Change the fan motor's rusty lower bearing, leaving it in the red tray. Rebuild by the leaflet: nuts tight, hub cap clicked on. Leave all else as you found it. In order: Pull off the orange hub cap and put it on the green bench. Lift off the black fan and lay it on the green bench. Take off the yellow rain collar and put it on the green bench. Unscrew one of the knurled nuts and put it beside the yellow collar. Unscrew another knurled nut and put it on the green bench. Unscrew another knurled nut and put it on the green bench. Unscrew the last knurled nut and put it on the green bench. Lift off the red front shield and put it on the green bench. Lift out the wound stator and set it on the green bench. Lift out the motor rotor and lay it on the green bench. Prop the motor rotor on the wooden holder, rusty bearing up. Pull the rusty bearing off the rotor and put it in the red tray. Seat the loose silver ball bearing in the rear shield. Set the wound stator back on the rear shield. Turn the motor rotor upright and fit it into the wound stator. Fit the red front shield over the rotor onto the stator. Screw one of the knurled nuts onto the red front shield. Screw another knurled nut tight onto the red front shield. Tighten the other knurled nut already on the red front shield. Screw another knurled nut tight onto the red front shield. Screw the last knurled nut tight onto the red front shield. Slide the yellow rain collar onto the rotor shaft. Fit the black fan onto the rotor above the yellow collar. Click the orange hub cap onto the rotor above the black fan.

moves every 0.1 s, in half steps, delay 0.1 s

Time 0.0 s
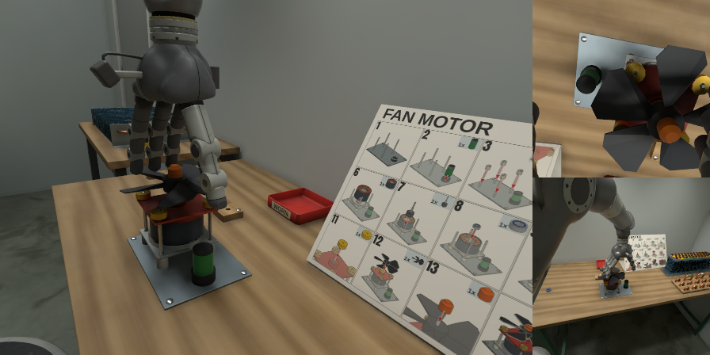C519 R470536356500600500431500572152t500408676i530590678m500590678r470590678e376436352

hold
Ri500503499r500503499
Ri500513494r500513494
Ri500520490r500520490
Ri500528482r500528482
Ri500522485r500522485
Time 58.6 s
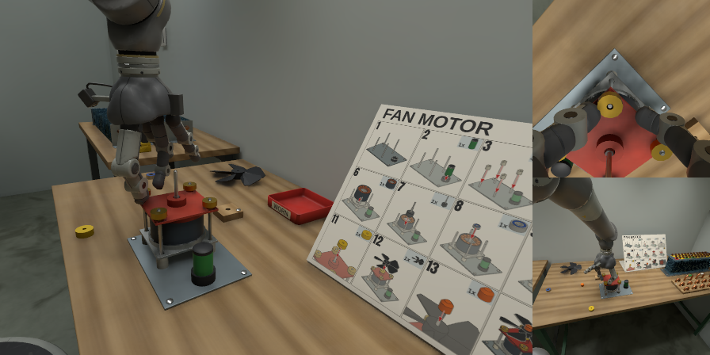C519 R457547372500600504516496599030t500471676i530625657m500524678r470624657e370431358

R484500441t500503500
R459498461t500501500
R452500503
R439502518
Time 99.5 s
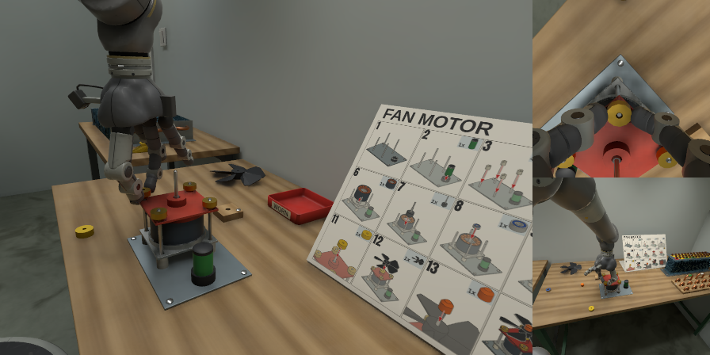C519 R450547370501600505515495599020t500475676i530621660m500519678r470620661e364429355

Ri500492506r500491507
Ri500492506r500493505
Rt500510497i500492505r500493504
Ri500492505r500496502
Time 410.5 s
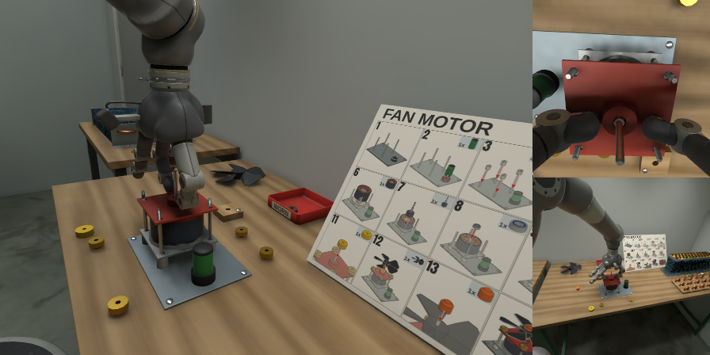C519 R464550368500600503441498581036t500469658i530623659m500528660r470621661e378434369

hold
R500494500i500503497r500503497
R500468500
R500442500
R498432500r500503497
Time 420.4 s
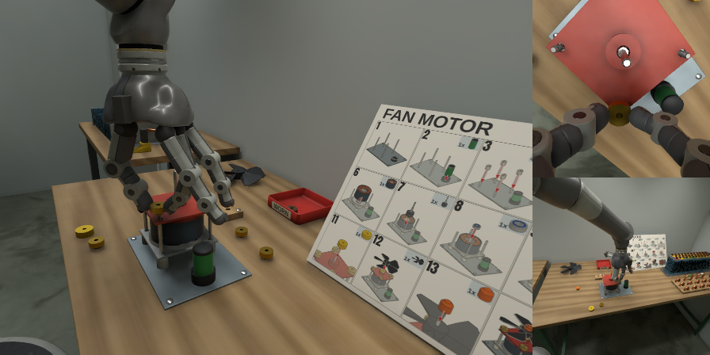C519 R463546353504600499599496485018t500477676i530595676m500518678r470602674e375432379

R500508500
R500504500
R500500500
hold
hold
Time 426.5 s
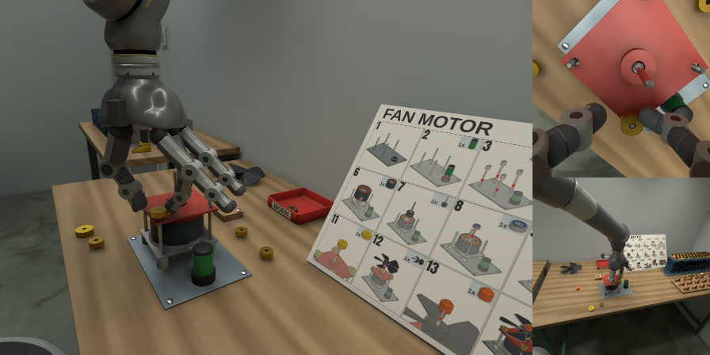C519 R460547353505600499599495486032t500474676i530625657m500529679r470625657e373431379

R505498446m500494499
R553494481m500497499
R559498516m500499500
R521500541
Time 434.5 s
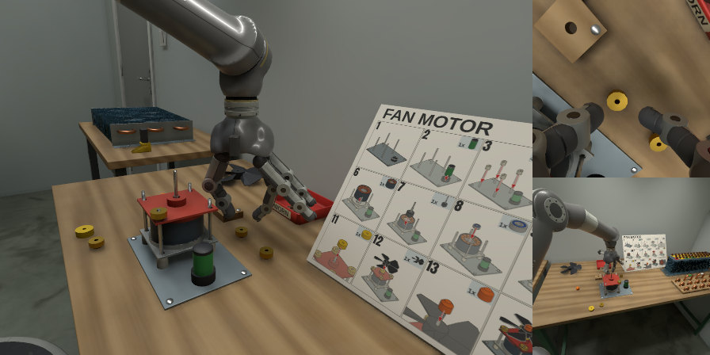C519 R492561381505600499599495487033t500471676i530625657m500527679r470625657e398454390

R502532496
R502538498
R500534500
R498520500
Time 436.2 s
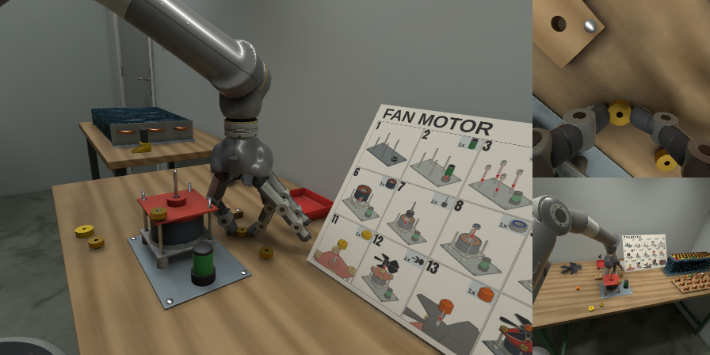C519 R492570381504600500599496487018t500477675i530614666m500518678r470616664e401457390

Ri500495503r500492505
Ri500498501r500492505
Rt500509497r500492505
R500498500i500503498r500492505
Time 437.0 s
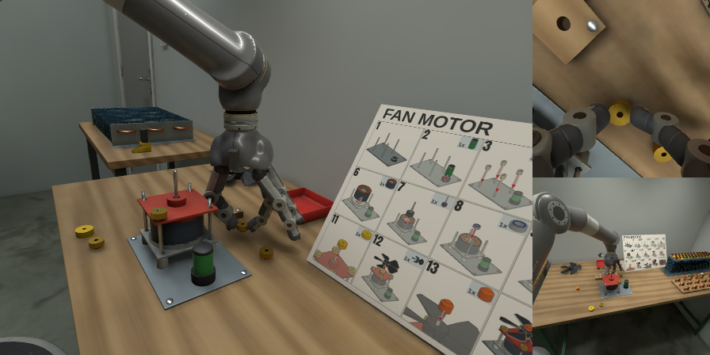C519 R490560381505600500599495487018t500477675i530605673m500518678r470597675e397453390

R452408503r500497501
R440412502500502502500
R428420501
R424434503
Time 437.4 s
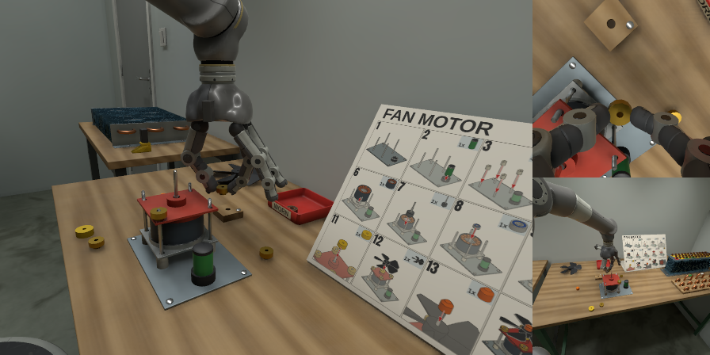C519 R478544381505600500599495486018t500477675i530605672m500518678r470595676e382439389

R434468502
R452500503500502502500
R476510500
hold
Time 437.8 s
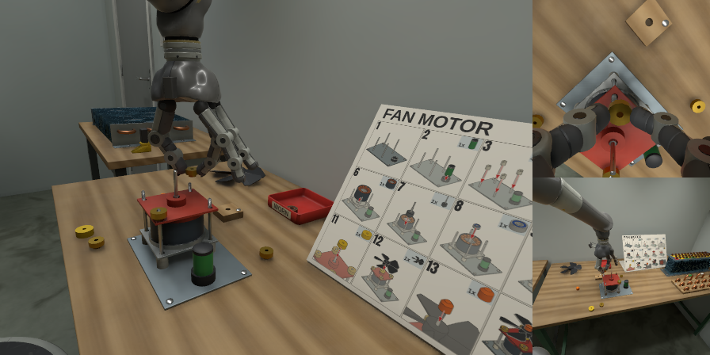C519 R467540381505600500599495485018t500477675i530605672m500518678r470595676e373432388

hold
hold
R498502502
R496506502
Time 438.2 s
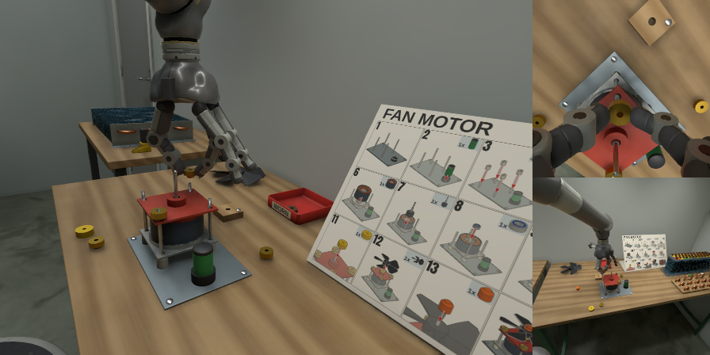C519 R467541382504600500599496485018t500477675i530605672m500518678r470595676e373433388

R498510502
R500510500
R500510500498500500500
R498508500
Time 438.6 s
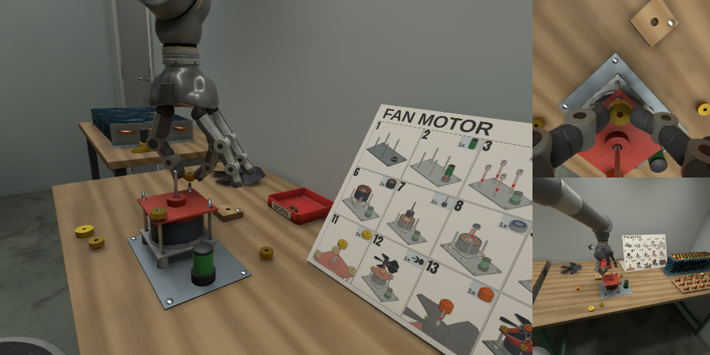C519 R467543382504600499599496485018t500477675i530605672m500518678r470595676e374433389

R498508500
R500510500
R500510500
R500510500
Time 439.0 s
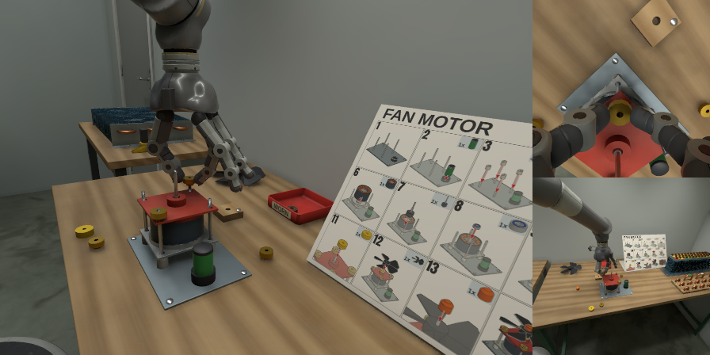C519 R467545382504600499599496485018t500477675i530605672m500518678r470595676e375433389

R500510500
R500510500
R500508500
R500500500
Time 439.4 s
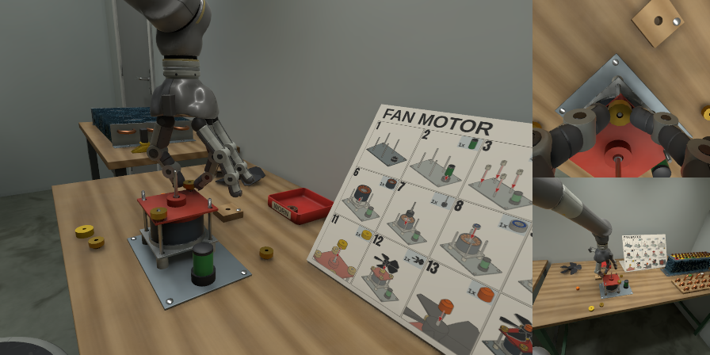C519 R467547382504600499599496485018t500477675i530605672m500518678r470595676e375434389

hold
R500500500
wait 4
Rt500504499i500501499m500493498
Rt500499500i500501500m500501500
Rt500498500i500501500m500502500
Rt500497500m500503500
Rt500497500
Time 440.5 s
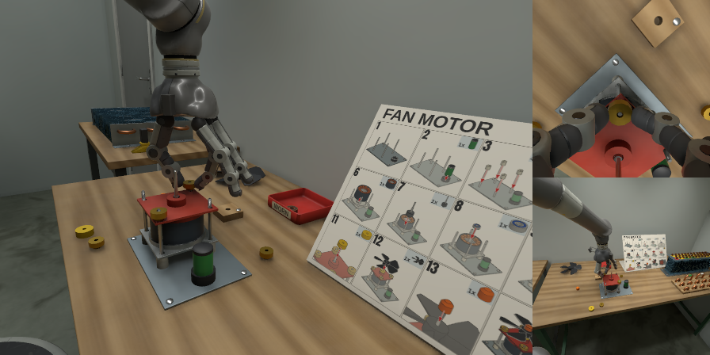C519 R467547382504600499599496485022t500475676i530605672m500520678r470595676e375434389

Ri500501499m500503500r500502499
Rt500499500i500507495m500503500r500510495
Ri500512492r500517491
R503500514i500511493r500517490
R504498534i500515488r500516489
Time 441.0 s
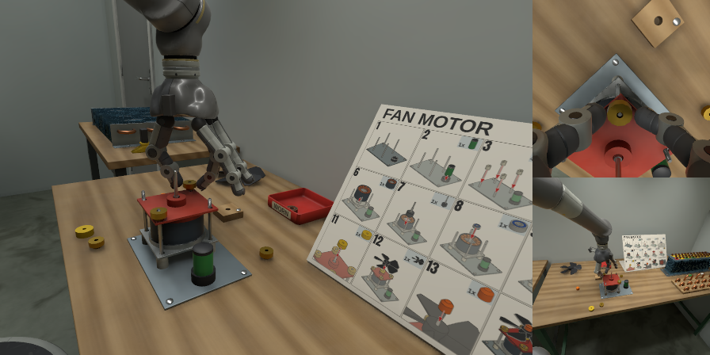C519 R467547382504600499599496485027t500473676i530609670m500524678r470607670e375434390

R492500537i500510492r500513490
R473500522i500509493r500510492
R476500494i500506495r500506495
R494500464r500504497
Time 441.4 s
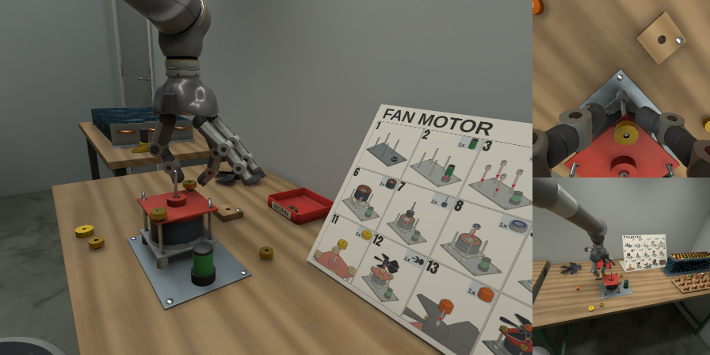C519 R463547387505600499599495485028t500473676i530623659m500525678r470622659e372432391

R500500442i500502498
R487500425i500503497
R506500445m500494498
R553500482
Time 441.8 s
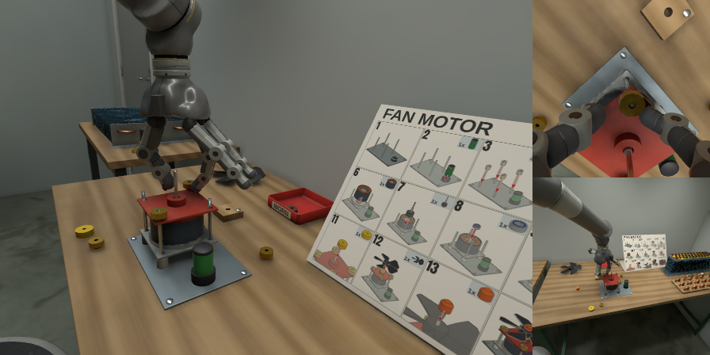C519 R462547375504600499599495485029t500473676i530622660m500526679r470625657e373432387

R557504516i500504496m500499500
R521502541
R500496558m500501500
R513498579502500498500
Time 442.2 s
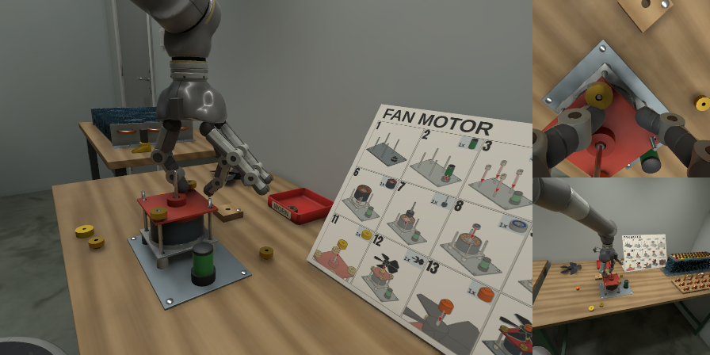C519 R470547378504600498599496485032t500469677i530622659m500524678r470625657e378436389

R500500564t500508499i500503497
R451502521t500509498
R441496482t500503499
R477496459t500501500
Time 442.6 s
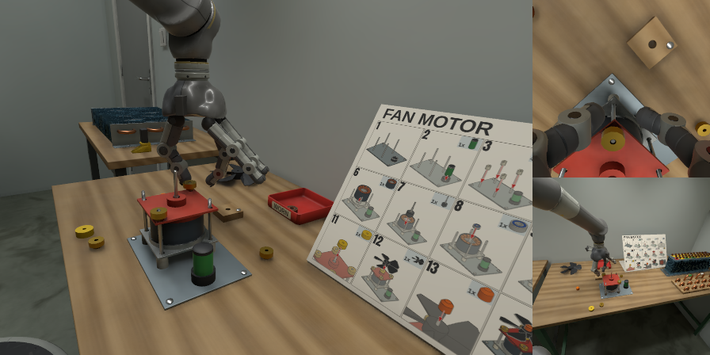C519 R464547388504600499599496485028t500474676i530621660m500525678r470625657e373433391

R500502442
R489504425i500503497m500496500
R507500445m500494499
R553498485m500497500
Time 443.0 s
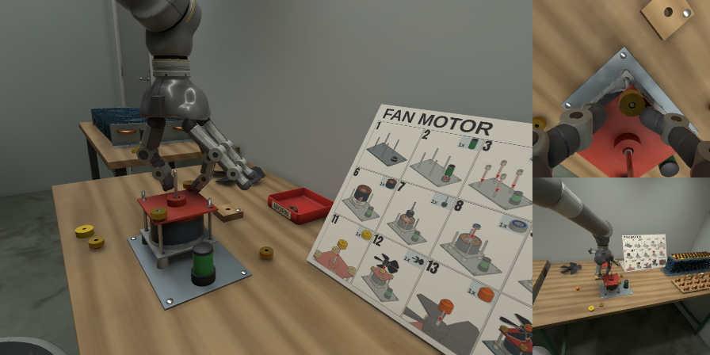C519 R463547375505600500599495485028t500474676i530620661m500525678r470625657e374432386

R557504518i500503497m500499500
R521502541
R500496558
R513498579i500503497
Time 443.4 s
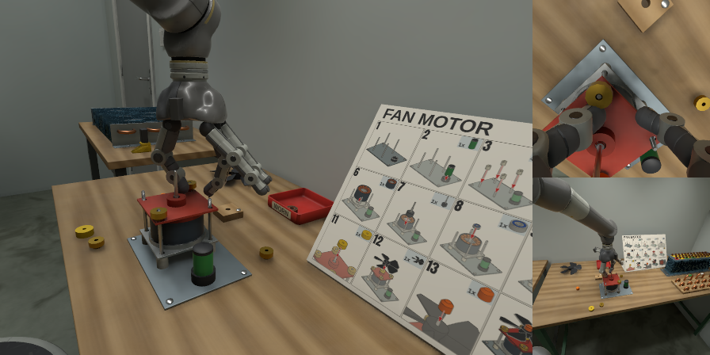C519 R470547378504600499599496485031t500470677i530619662m500524678r470625657e378436389

R501500568
R453502523t500509498i500503497m500501500
R443496482t500503499i500507494
R477496457i500507494
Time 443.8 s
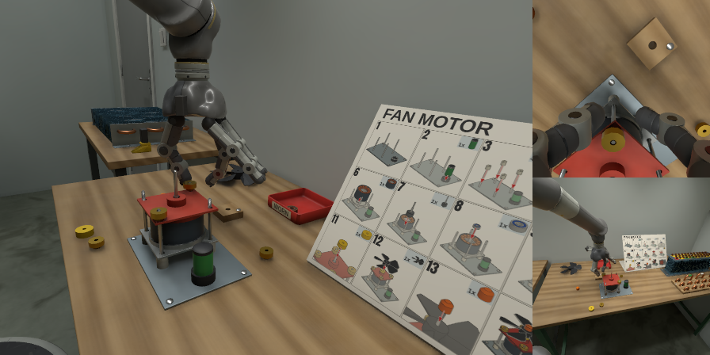C519 R463547387505600499599495485027t500474676i530618663m500524678r470625657e373433391

R498502442t500499500
R489502427m500496499
R507500445
R553500483
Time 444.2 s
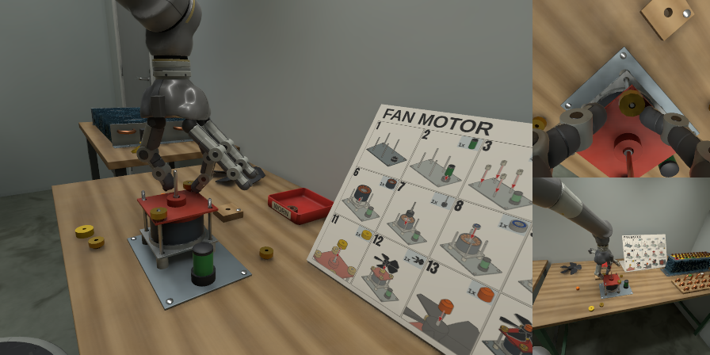C519 R463547376505600499599495485029t500473676i530624657m500526678r470625657e374432387

R557504518
R521502541
R500498558
R511498579
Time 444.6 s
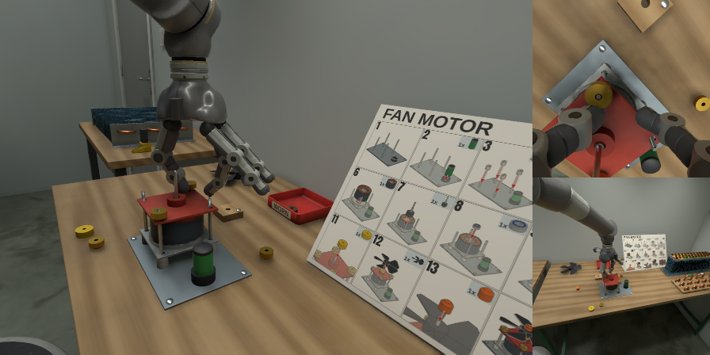C519 R470547378504600499599496485032t500469677i530625657m500524678r470625657e379436389

R499500568t500508498
R453500523t500509498
R443494482t500503499m500501500
R477496457t500501500
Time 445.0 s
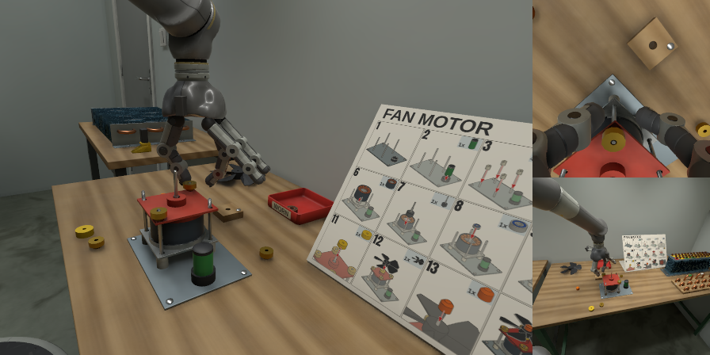C519 R465547388504600499599495485028t500473676i530625657m500524678r470625657e373433391

R498504442
R489504427m500497499
R507500447m500494499
R553500483m500497500
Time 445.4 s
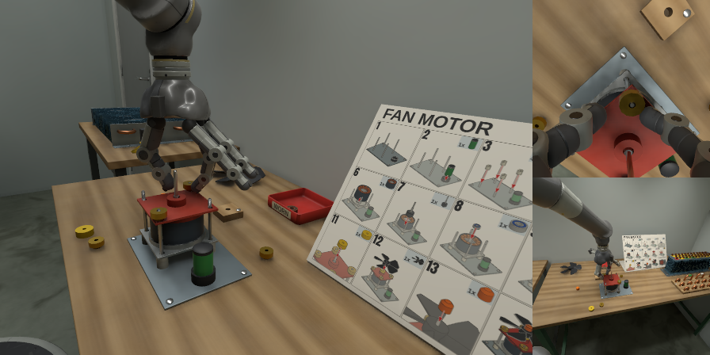C519 R462547376505600499599495485029t500474676i530625657m500526678r470625657e374432387

R557506516m500499500
R521502541
R500496558
R513498581
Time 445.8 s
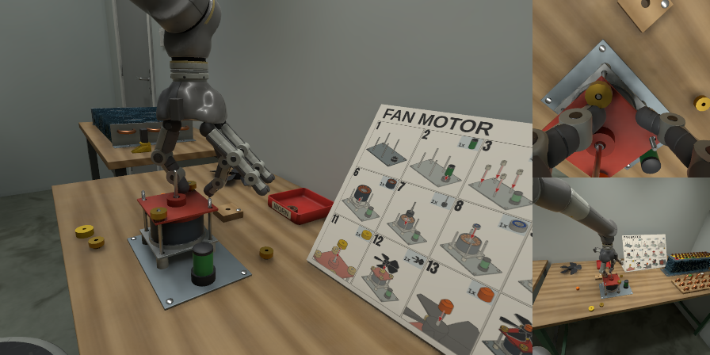C519 R470547378504600499599496485031t500470677i530625657m500524678r470625657e379436389

R499500570
R451500523t500509498
R443494480t500503499
R477496457
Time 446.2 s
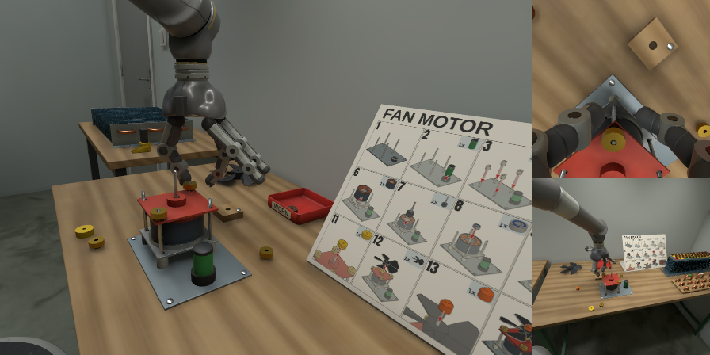C519 R464547388504600499599495485028t500473676i530625657m500524678r470625657e373433391

R500504444
R489504427
R505500446m500495499
R551500483
